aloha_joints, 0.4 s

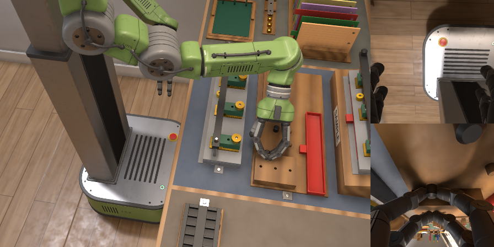R joints -16 -6 46 48 97 123 151, 487 -248 854, 0 -67 -75, 100 0 0, 10, tips 19 -13 146, 18 13 146, -18 5 146, -18 -5 145. L joints -22 -31 -10 94 163 62 -85, 127 179 602, 0 0 -100, 0 -100 0, 126, tips 18 74 147, 18 -74 147, -18 -74 147, -18 74 147. Torso joints 776. Base. Camera 357 -750 1692, -10 55 -83, 99 17 -1
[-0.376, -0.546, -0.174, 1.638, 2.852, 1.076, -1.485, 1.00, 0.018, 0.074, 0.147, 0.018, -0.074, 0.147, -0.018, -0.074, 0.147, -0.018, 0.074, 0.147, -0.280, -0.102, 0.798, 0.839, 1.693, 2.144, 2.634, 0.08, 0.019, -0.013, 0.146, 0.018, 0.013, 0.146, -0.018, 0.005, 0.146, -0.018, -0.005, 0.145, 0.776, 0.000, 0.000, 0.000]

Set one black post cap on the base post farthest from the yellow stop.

[-0.378, -0.546, -0.175, 1.639, 2.852, 1.075, -1.482, 1.00, 0.018, 0.074, 0.147, 0.018, -0.074, 0.147, -0.018, -0.074, 0.147, -0.018, 0.074, 0.147, -0.281, -0.287, 1.024, 0.943, 1.559, 2.324, 2.424, 0.00, 0.019, -0.005, 0.143, 0.018, 0.000, 0.141, -0.018, -0.006, 0.140, -0.018, 0.004, 0.140, 0.776, 0.000, 0.000, 0.000]
